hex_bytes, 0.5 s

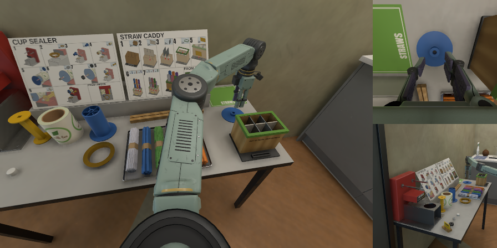R 254 454 604, 0 100 0, 16 0 -99, 44. Base. Camera 551, 0 72 70, 100 0 0

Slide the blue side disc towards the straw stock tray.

7FE801A08800800800A18800800800
